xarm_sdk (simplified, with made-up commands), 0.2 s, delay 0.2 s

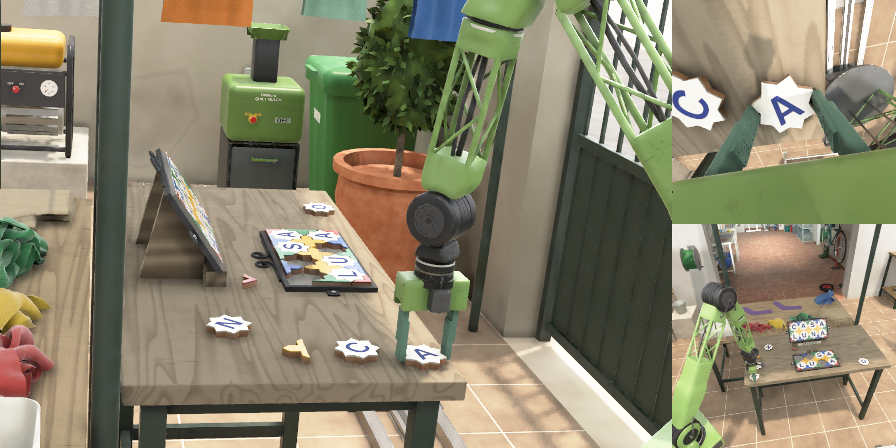R 590 84 11, 0 0 -100, -59 -81 0, 69. Base. Camera -202 1450 699, 56 -77 -29, -79 -61 9
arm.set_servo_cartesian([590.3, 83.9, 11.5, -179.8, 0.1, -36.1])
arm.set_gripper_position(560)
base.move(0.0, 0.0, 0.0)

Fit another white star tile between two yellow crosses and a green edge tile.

arm.set_servo_cartesian([591.3, 83.7, 28.4, -179.8, 0.1, -36.1])
arm.set_gripper_position(454)
base.move(-0.1, 0.0, 0.0)
